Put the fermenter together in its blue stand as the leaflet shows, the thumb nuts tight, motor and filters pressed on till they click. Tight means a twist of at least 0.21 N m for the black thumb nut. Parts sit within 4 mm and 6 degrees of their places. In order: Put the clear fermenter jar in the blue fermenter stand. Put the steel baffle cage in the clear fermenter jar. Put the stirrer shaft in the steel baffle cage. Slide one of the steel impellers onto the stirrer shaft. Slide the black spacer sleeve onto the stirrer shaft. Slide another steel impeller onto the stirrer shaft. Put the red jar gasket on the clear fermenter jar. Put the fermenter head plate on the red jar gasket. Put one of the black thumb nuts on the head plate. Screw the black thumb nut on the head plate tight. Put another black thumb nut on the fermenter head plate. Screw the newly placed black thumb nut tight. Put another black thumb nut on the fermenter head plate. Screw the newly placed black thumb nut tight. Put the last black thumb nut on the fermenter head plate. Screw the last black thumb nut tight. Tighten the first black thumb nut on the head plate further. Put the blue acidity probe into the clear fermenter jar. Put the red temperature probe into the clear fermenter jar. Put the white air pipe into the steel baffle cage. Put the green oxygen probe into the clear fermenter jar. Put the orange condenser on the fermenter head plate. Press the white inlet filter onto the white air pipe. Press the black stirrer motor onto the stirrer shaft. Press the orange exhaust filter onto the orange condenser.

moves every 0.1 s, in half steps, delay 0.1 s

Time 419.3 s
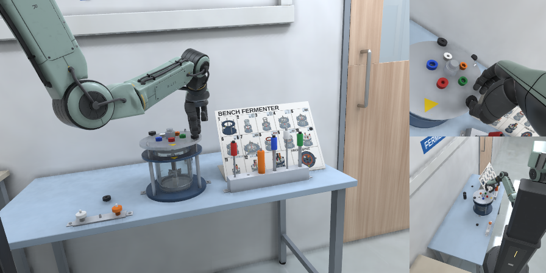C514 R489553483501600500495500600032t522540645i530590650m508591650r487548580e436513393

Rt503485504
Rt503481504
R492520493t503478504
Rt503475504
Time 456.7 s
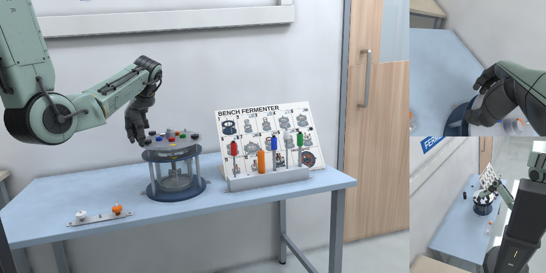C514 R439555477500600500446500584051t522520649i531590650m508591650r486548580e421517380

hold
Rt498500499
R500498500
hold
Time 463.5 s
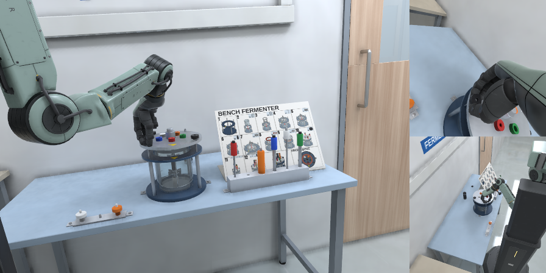C514 R447555474500600500446500584019t519535648i531573650m507574649r486549571e422517381

hold
R500500500500512500500
R500500500500542500500t503532489r500501498
R500500500498564499500
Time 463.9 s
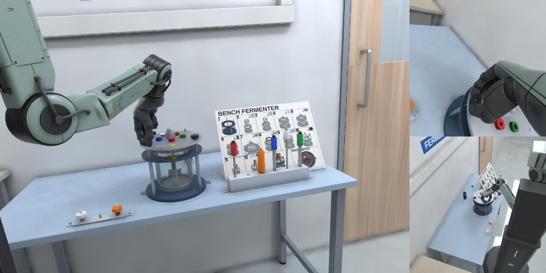C514 R447555474499600500453500588019t519535648i531573650m508574649r486550569e421517380

R502500501501568498500
R503502499501566498500
R503500499501562498500t508532488i497486495m499482492r500501500
R504500500501558498500
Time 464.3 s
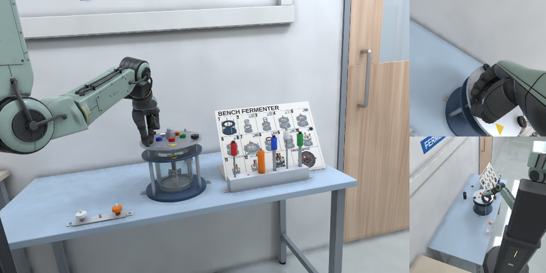C514 R447555474500600500502500600018t515535648i531571649m508575650r486551567e415517369

R505500499500558500500
R504500498500558500500t510532488i497487495
R504500498500558500500
R504500498498558499500
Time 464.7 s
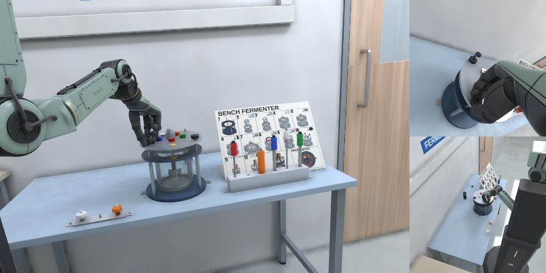C514 R447555474499600500544500590018t515536648i531571649m507575650r486552567e414517364

R504500498498558499500t511532488m500481491
R504500498498560499500
R503502495498564499500
R503500495498568499500
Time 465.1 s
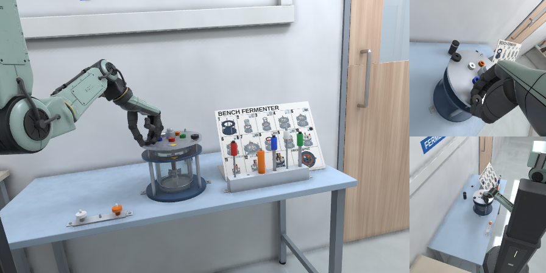C514 R447555474500600501579500562018t516536648i531571649m510576650r486552567e415517367

R503500495497550501500
R503500495497522501500t512532489m497479491
hold
R501500494
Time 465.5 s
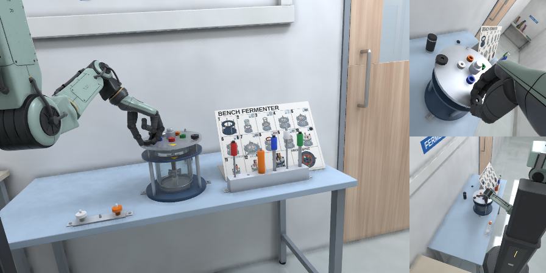C514 R447555474500600501593500538018t516536648i531570649m509576650r486552567e416517374

hold
R501500494499516502500
R501500494499536502500
R501502494498548499500
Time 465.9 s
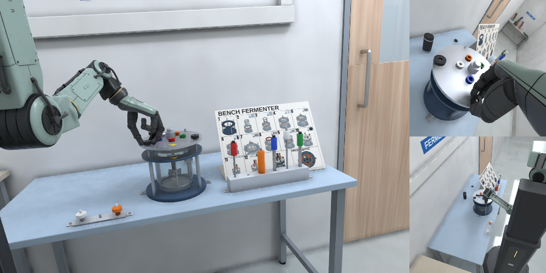C514 R447555474500600501595500530018t517536648i531570649m508576650r486552567e416517375

R501500494497550501500t512532488m498479490
R501500494497536501500
hold
hold
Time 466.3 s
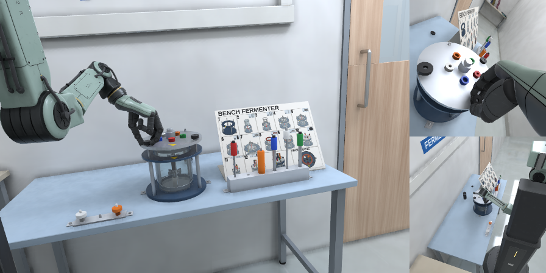C514 R447555474500600501600500503017t517536648i531570649m506575650r486552567e416517384

Rt511528490i497489496m501482492
Rt505513497i499495499m501492497
Rt499500500i499500500m499500500
Rt500499500i500501500m499500500
Rm499501500
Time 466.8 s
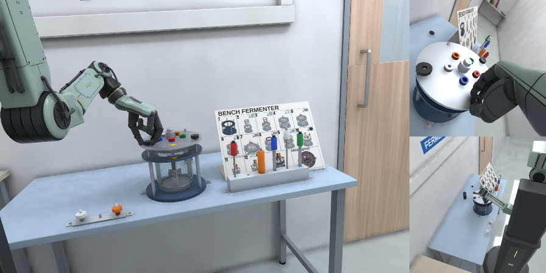C514 R447555474500600501600500502019t517535648i531571650m507575650r486552567e416517385

Rt501500499i500500499
Rt501499500i500501500m500502500
Rt501496500i499506500m500506500r500499502
Rt502492500i500513500m501509500r500498506
Ri500516499m502509500r500499506
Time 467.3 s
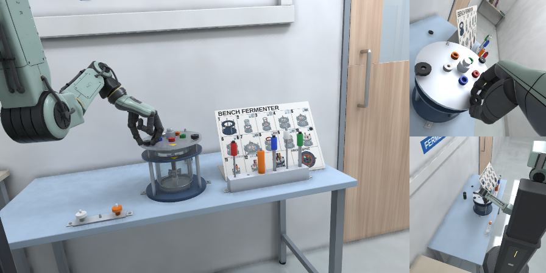C514 R447555474500600500600500502025t517532648i531575650m506578650r486552568e416517385

Ri500510500m502505500r500499506
Ri499502501r500499506
Ri499498501r500498505
Rr500499504
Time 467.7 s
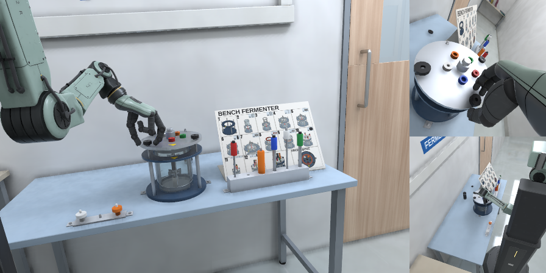C514 R447555473500600500600500502043t519525648i531589650m508587650r486550576e416517385

hold
hold
hold
R500500500500476500500
R500500500500442500500
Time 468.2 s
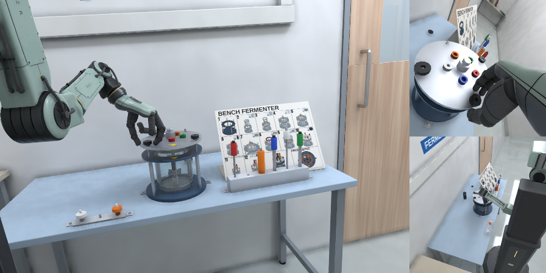C514 R447555474500600500600500502042t519525648i530587650m508587650r486549580e416517385

R499500497500424500500
R499500497502426501500
R500502500502434501500
R499502502502436501500
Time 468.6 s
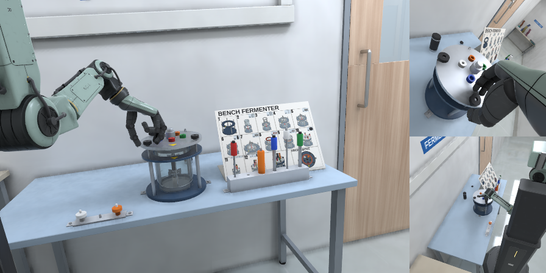C514 R447555473500600499587500549042t519525648i530587650m508586650r486549580e416517372

R499502502502438501500
R500502500502442501500i501500500
R499500497500444500500
R499500497500448500500
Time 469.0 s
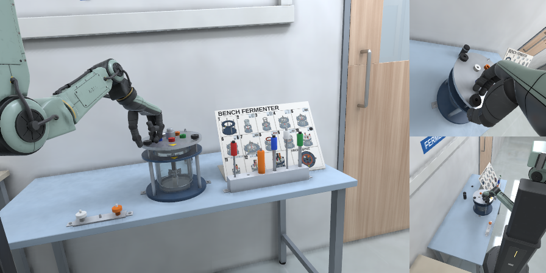C514 R447555474500600500555500583042t519525648i530587650m508587650r486549580e414517365

R502500501502468501500
hold
R499500502
Ri500500499
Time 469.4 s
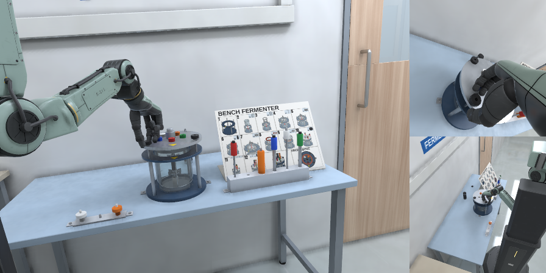C514 R447555474500600500533500594042t519525648i531587650m508587650r486549580e413517365

hold
hold
R500502500i500500501
hold
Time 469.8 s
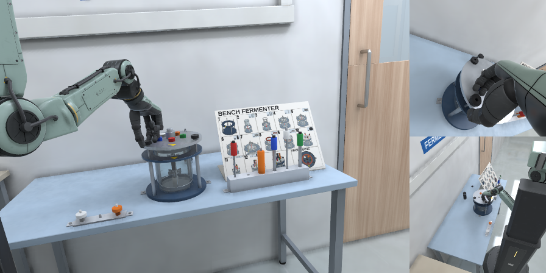C514 R447555474500600500533500594042t519525648i531586649m508587650r486549580e413517365

hold
R500502500
Ri499500500
hold
Rt500502501i500495500m500496500
Rt500504501i500494500m500495500
Rm500495500
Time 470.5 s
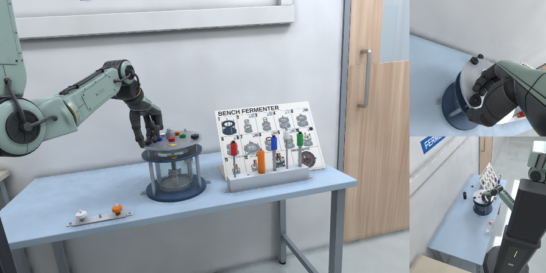C514 R447555474500600501533500594040t519526649i531585650m508584650r486549580e413517364

Rt500505500i500493500m500495500
Rt500506500i500494500m500495500
Rt500506500i500493500m500495500
Rt500505500i500493500m500495500
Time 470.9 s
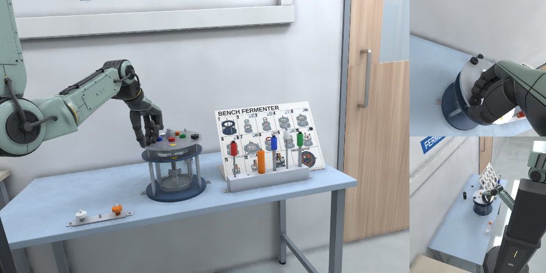C514 R447555474500600501533499594027t519532649i531578651m508578650r486549580e413517364

Rt500500499i500493500m500495500
Ri500497499m500494499
Rt501515496i499493497m500495497r500500499
Rt503529492i498488495m500490495r500500496
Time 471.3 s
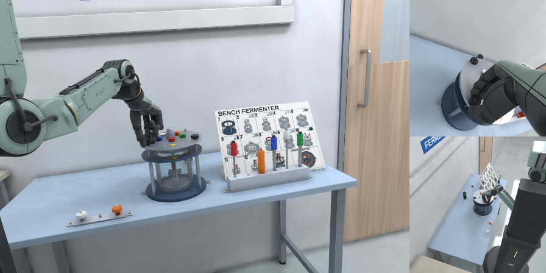C514 R447555474500600501533499594023t519531649i531573651m508574650r486549580e413517365

Rt504538487i497483494m499486493
Rr500500496
Rt504535487r500500497
Rt504534487i497482493r500500497
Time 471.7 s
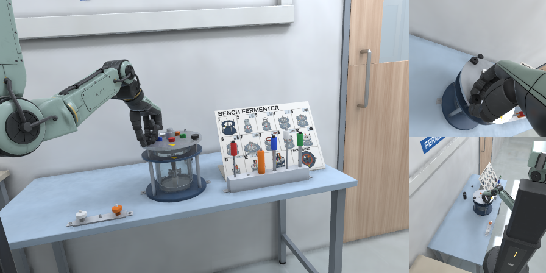C514 R447555474500600501533500594019t519535649i531573650m508574649r486549575e413517364

Rr500501497
hold
Rr500501497
hold
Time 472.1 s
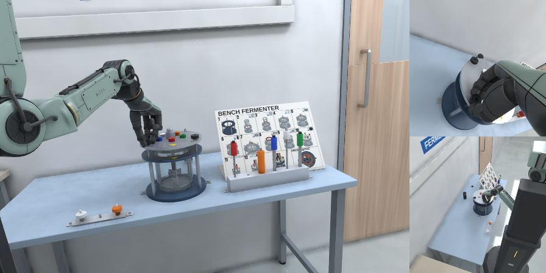C514 R447555474500600500533500594019t519535649i532573650m508574649r486550572e413517364

Rr500501497
R500502500498510499500
R500502500498530499500
R502502501500542500500
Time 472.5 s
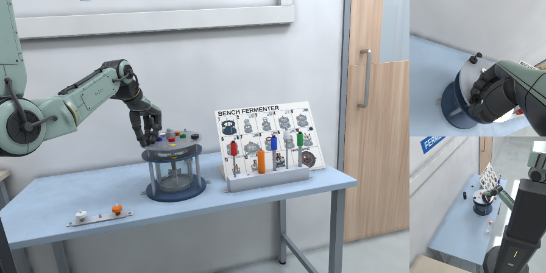C514 R447555474500600500539500592019t519535649i532572650m508574650r486551568e414517364

R502502501500546500500
R503500499500538500500t507534487i496485494m499483492r500501499
hold
Rt511533488i496486495m499482492
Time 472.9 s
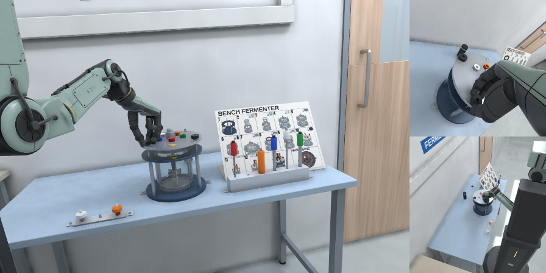C514 R447555474500600501564500577018t514536648i532570649m508576650r486551568e415517365

R504500498498502499500
Rt513534488
hold
R504500498500512500500
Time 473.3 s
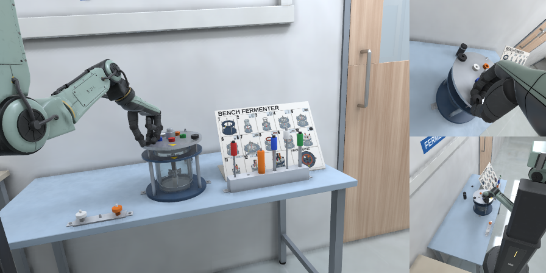C514 R447555474500600500564500577018t514536648i531570650m508576650r486552567e415517365

R504500498500532500500
R504502498500544500500t513533487
R504502498500548500500
R504500498497540501500t516533487i496486494m499481491
